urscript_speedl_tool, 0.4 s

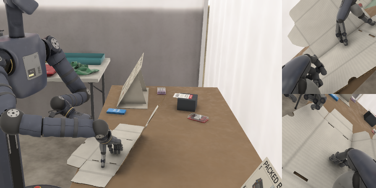R -135 721 1225, 2 100 3, 28 -3 96, 96, tips 15 -13 122, 21 106 124, 5 105 124, -13 107 122, -28 104 102. L -248 707 1405, 33 94 -10, -90 35 27, 29, tips 16 -17 107, 16 -77 107, 6 -44 75, -10 -40 66, -22 -39 60. Base. Camera 1516, 0 33 94, 100 -1 0

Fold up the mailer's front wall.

speedl(in_tool([0.000, 0.000, 0.000, 0.00, 0.00, 0.00]), a=5) # right
rq_move(0) # right
set_thumb([-0.002, -0.012, -0.006]) # right
set_index([0.000, 0.000, 0.000]) # right
set_middle([-0.002, 0.002, 0.002]) # right
set_ring([0.000, 0.000, 0.000]) # right
set_little([0.000, 0.000, 0.000]) # right
speedl(in_tool([0.000, -0.005, 0.003, 0.00, 0.00, 0.00]), a=5) # left
rq_move(180) # left
set_thumb([0.000, 0.000, 0.000]) # left
set_index([0.000, 0.000, 0.000]) # left
set_middle([0.000, 0.000, 0.000]) # left
set_ring([0.000, 0.000, 0.000]) # left
set_little([0.000, 0.000, 0.000]) # left
set_base([0.000, 0.000, 0.000])
